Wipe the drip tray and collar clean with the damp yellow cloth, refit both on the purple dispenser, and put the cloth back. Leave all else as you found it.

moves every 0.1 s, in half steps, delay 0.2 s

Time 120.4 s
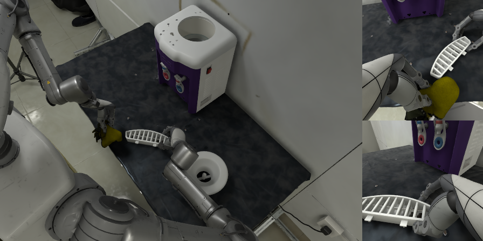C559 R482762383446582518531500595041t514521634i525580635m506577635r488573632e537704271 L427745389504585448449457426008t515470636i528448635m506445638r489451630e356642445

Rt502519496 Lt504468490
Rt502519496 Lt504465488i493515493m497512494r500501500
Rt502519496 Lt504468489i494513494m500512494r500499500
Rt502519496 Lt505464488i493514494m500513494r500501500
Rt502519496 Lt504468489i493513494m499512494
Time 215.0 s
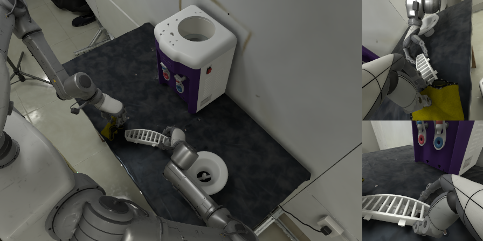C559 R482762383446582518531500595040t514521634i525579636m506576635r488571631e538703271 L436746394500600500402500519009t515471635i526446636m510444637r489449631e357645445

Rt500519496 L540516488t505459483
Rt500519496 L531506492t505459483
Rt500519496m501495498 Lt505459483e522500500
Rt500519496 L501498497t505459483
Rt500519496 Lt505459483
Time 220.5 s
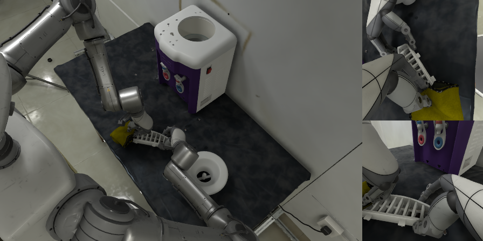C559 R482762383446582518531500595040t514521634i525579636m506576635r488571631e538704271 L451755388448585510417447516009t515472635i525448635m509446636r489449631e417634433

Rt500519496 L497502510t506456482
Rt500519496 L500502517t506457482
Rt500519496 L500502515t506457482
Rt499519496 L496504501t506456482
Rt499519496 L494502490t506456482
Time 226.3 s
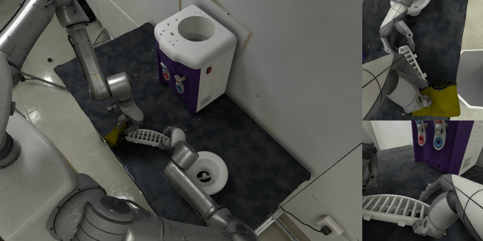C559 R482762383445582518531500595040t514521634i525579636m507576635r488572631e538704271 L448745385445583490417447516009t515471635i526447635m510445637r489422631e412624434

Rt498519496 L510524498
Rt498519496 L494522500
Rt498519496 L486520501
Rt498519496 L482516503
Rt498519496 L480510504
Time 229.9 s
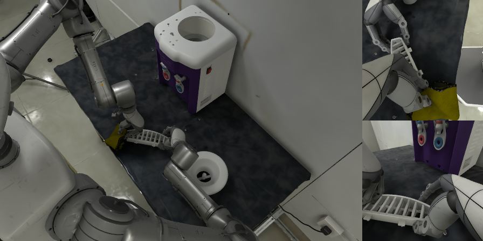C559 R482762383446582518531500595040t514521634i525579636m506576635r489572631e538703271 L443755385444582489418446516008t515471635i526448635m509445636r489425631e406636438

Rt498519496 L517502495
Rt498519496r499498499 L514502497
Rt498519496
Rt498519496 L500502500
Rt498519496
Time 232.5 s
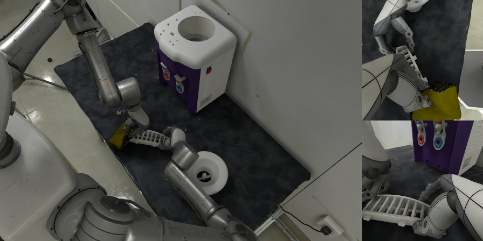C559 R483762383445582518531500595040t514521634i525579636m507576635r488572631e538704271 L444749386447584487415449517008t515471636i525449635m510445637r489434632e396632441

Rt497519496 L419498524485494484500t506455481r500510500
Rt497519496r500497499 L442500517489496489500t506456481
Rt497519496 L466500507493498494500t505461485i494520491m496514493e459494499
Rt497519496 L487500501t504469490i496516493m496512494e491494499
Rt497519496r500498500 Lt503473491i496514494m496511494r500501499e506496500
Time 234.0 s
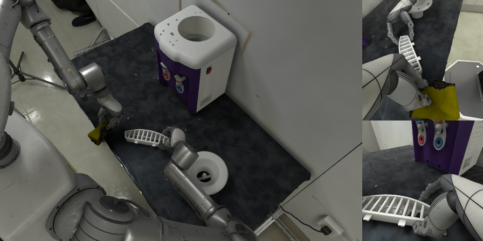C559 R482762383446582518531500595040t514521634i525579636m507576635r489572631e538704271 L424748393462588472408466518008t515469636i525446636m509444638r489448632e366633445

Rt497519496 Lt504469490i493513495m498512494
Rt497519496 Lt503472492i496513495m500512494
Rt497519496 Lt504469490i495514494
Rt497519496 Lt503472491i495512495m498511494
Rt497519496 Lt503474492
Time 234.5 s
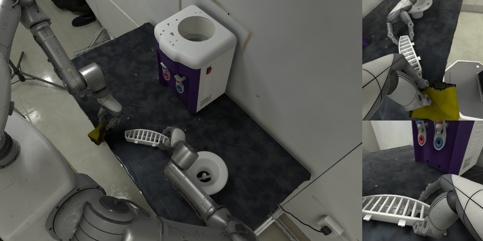C559 R482762383446582518531500595040t514521634i525579636m506576635r489572631e538704271 L423748393462588472408466518008t515469636i526447635m508443638r489448631e366633445

Rt497519496 Lt504471491i499513495m498511494
Rt497519496 Lt504469490i497514494m499512494
Rt497519496i499488497 Lt503473492i497511496m499510495
Rt497519496 Lt503473492
Rt497519496 Lt503473492
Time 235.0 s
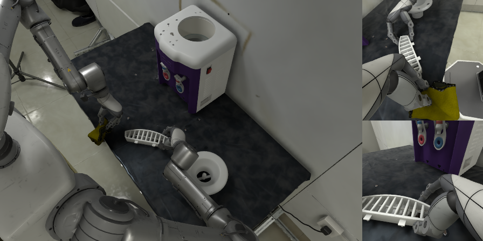C559 R482762383446582518531500595040t514521634i525579636m506576635r489572631e538704271 L424748393462588472408466518008t515470636i526447635m506444638r489448631e366633445

Rt497519496i499489498 Lt503473492
Rt497519496 L501500497t503473492
Rt497519496 L520496492494496502500t503473492e530496501
Rt497519496 L546492486487494505500t503473492e554498500
Rt497519496 L576490480480490510500t503473492e583500497
Rt497519496 L598488476475486514500t503473492e588518495
Rt497519496 L610490473477488512500t504470490i496513494m500511494e583534493
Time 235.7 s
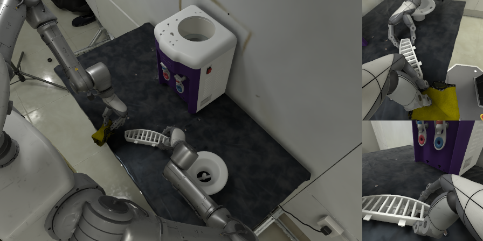C559 R482762383446582518531500595040t514521634i525579636m506576635r489572631e538704271 L433747390460583462409463517008t515470636i526447635m506444638r489449631e376633445

Rt497519496 L607498470480492508500t504466489i495515494m500512494e580546490
Rt497519496 L590506477489494504500t504466488
Rt497519496 L567514484t504466489i494512495
Rt497519496 L535522490t505463486i492513494m498513493
Rt497519496 L507528497t505460484i493516492m497514492
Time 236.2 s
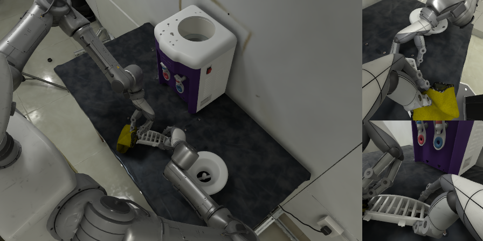C559 R482762383446582518531500595040t514521634i525579636m506576635r489572631e538704271 L459747384457574448410459517007t515470636i527448635m508444638r489449631e396643442

Rt497519496 L489526500t505460484
Rt497519496 L484518502t505463486i493514493m499513493
Rt497519496 L481514501t504465487i495517492m504512494
Rt497519496 L481512501t505462485i495520491m503513494
Rt497519496 L486506501t505462485m501514493
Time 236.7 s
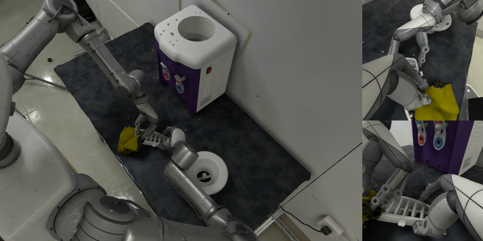C559 R482762383446582518531500595040t514521634i525579636m506576635r489572631e538704271 L458753384457574448410460516006t515467636i525445636m505445637r489449631e396648442

Rt497519496 Lt505462485
Rt497519496 L496502500t506458482i493520490m499515492
Rt497519496 Lt506456481i493521490
Rt497519496 Lt506456481
Rt497519496 Lt506456481
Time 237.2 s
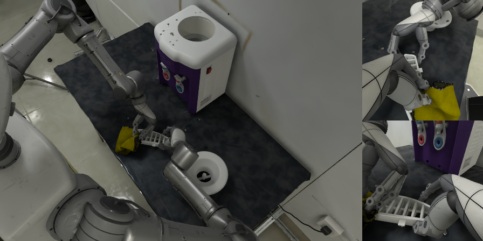C559 R482762383446582518531500595040t514521634i525579636m506576635r489572631e538704271 L457754384458574448410460516006t515468636i526447635m505445637r489449631e396648442

Rt496519496 Lt506456481
Rt496519496 L497502499t506456481
Rt496519496 L496504500t506456481
Rt496519496 L490504502t506456481
Rt496519496 L484504502500502500500t506456481
Rt496519496m501495499 L479504502t506456481
Rt496519496 L477504503t506456481
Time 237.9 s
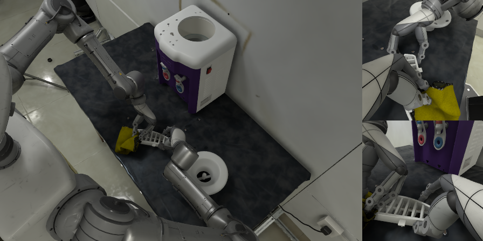C559 R482762383446582518531500595040t514521634i525579636m506576635r489572631e538704271 L456754384457574448410460517006t515468636i526447635m504446637r489449631e394649442

Rt496519496 L475504502t506456481
Rt496519496 L477504501t506456481
Rt497519496 L477506501t506456481
Rt497519496 L477506501t506456481
Rt497519496 L483504500t506456481
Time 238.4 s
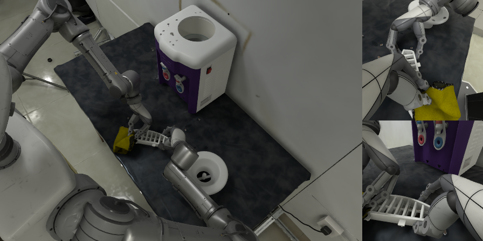C559 R482762383446582518531500595040t514521634i525579636m507576635r489572631e538704271 L451754385457574448410460517006t515468636i526447635m504446637r489449631e391648443

Rt497519496 L489504500t506456481
Rt497519496 Lt506456481
Rt497519496 Lt506456481
Rt497519496 Lt506456481
Rt497519496m499495498 Lt506456481
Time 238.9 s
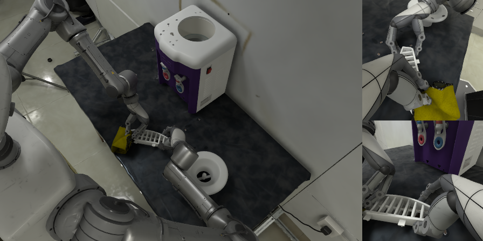C559 R482762383446582518531500595040t514521634i525579636m507576635r489572631e538704271 L449754385457574448410460517006t515468636i526447635m504446637r489449631e389648444

Rt497519496 L499498498t506456481
Rt497519496 L502484499t506456481
Rt497519496 L506468500502500499500t506456481
Rt497519496 L514470497514504492500t506458482i494520490
Rt497519496 L520480492527508483500t504465487i495516493m501511494e522460496
Rt497519496i499488498e500500504 L526488485534512478500t503473491i496512495m502509495e490516502
Rt497519496e503504501 L532494483540514471500t504469490i496514494m502510495e468566506
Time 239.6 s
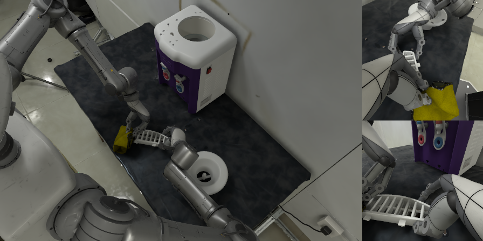C559 R482762383446582518531500595040t514521634i525579636m507576635r489572631e538703271 L453749385460582458408463516006t515468636i525447636m504445637r489449631e392640443

Rt497519496 L536500488541512468500t504466488i496516493m501512494e477578503
Rt497519496 L539496489539510469500t505462485i496518492m499513493e492570497
Rt497519496 L532498489535510475500t505459483i495520491m497514492
Rt497519496 L524498490527508481500t506456481i495521490m496515492
Rt497519496 L514500492516504487500t506456481
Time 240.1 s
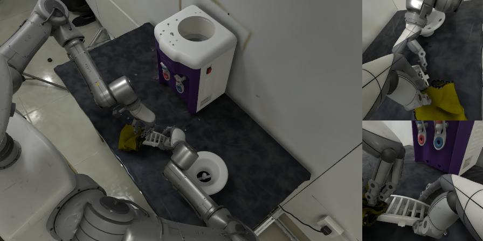C559 R482762383446582518531500595040t514521634i526579636m507576635r489572631e538704271 L462749384478597492403480517006t515468636i524447635m510445637r489449631e388657443

Rt497519496 L506498498508502493500t506456481
Rt497519496 L499500498t506456481
Rt497519496 Lt506456481
Rt497519496 Lt506456481
Rt497519496 Lt506456481
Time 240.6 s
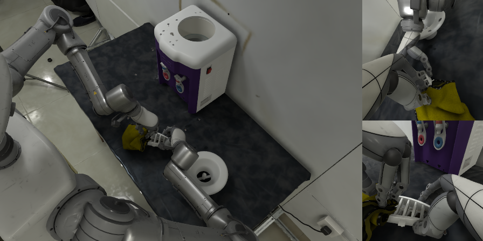C559 R482762383446582518531500595040t514521634i526579636m507576635r489572631e538704271 L465749383486599503403486518005t515468636i526448635m506445638r489449631e388661442

Rt497519496 L499502503t506456481
Rt497519496 L501512508t506456481
Rt497519496 L502518510499502498500t506456481
Rt497519496 L502518510t506456481
Rt497519496 L502514510t506456481
Rt497519496 Lt506456481
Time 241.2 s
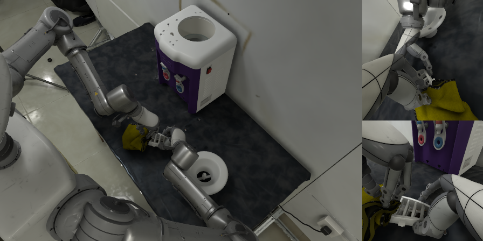C559 R482762383446582518531500595040t514521634i526579636m507576635r489572631e538704271 L466752385486599502403486518005t515468636i526447635m506445638r489449631e387663442

Rt497519496 Lt506456481
Rt497519496i498488497 Lt506456481
Rt497519496 Lt506456481
Rt497519496 L500504500497500503500t506456481
Rt497519497 L505508502489498511500t506456481
Rt497519496 L512508508483496516500t506456481
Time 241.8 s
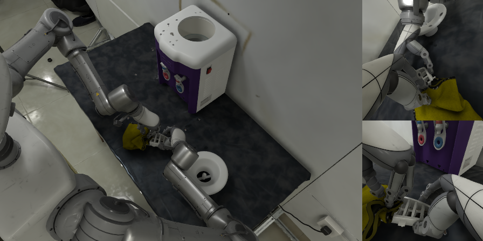C559 R482762383446582518531500595040t514521634i525579635m507576635r489572631e538704271 L467753386485599501403485518005t515468636i526448635m506445638r489449631e388663442

Rt497519496 L510506515481496516500t506456481
Rt497519496 L505506513484496513500t506456481
Rt497519496 L499506498492498507500t506456481
Rt497519496 L494504485t506456481
Rt497519496 L494504481t506456481
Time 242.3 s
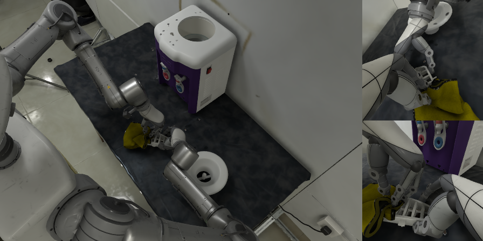C559 R482762383446582518531500595040t514521634i525579635m507576635r489572631e538704271 L468755387473596487405476518005t515468636i526448635m506446637r489449631e395655442

Rt497519496 L494504485t506456481
Rt497519496 L496504500t506456480
Rt497519496 L497506510t506456481
Rt497519496 L500508515t506456481
Rt497519496 L498510512t506456481
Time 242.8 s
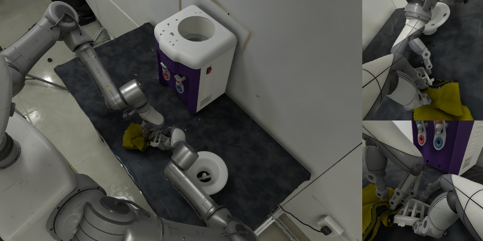C559 R482762383446582518531500595040t514521634i525579635m507576635r489572631e538704271 L468755386473596487405476518005t515468636i526448635m506446637r489449631e395656442

Rt497519496 L496510500t506456481
Rt497519496 L493508488t506456480
Rt497519496 L493508481t506456480
Rt497519496 Lt506456480
Rt497519496 L495506498t506456480
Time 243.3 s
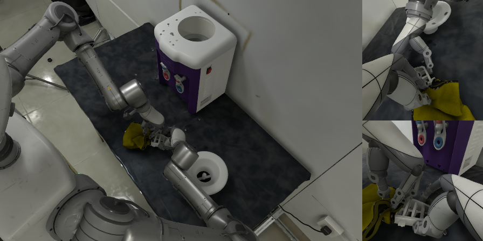C559 R482762383446582518531500595040t514521634i525579635m507576635r489572631e538704271 L468755385473596487405476518005t515468636i526448635m506446637r489449631e395657441

Rt497519496 L497508508t506456481
Rt497519496 L498510516t506456481
Rt497519496 Lt506456481
Rt497519496 L495510498t506456480
Rt497519496 L497508488t506456480
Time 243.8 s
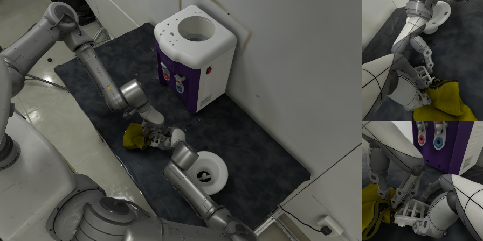C559 R482762383446582518531500595040t514521634i525579635m507576635r489572631e538704271 L468756387473596487405476518005t515468636i526448635m506446637r489449631e395656442

Rt497519496 L504508490t506456480
Rt497519496 L509508490t506456480
Rt497519496i499489498 L506506493t506455480
Rt497519496 L499506496t506455480
Rt497519496 L488508498t506455480
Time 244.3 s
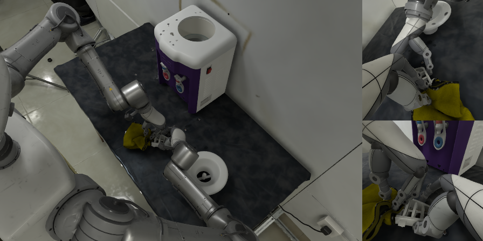C559 R482762383446582518531500595040t514521634i525579635m507576635r489572631e538704271 L470756385473595487405475518005t515469636i526449635m506447637r489449631e397657441

Rt497519496 L481506501t506455480
Rt497519496 L477506503t506455480
Rt497520496 L475508503t506456481
Rt497520496 L473508502t506456481
Rt497519496 L473508502t506456481
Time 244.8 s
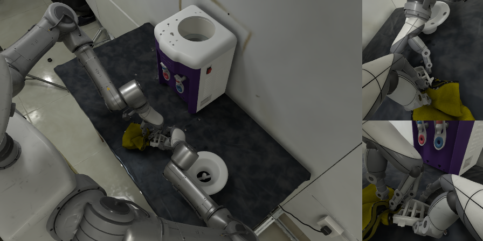C559 R482762383445582518531500595040t514521634i525579636m507576635r489572631e538704271 L467756386474596487405476518005t515468636i526448635m506446637r489449631e393657442

Rt497519496 L473508502t506456481
Rt497519496 L475510503t506456481
Rt497519496 Lt506456481
Rt497519496 L491510499t506456480
Rt497519496 Lt506456480
